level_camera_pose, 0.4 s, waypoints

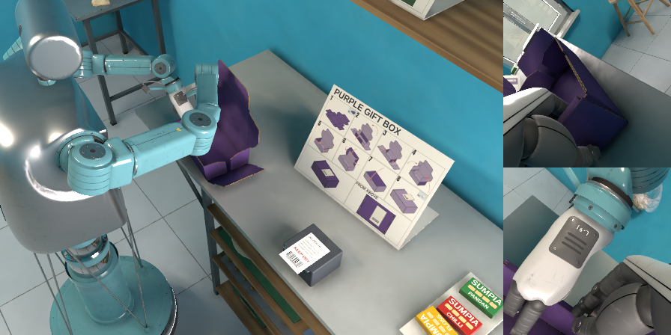R -169 1201 1353, 12 99 -7, -34 11 93, 0, tips 15 42 123, 22 57 127, 4 48 125. L -227 1269 1345, 14 99 10, -53 -2 85, 5, tips 15 -47 122, 21 -67 126, 4 -69 124. Base. Camera 2091, -1 74 67, 100 1 0
R458800588512599493466511593000t500500500i500500500m500500500 L443817586514599510447498585005t500500500i500500500m500500500 B500500500

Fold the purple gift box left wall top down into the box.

R458801589t499500500i499493498m500503500 L444818587514599510447498585000t504494498i499511497m499502500
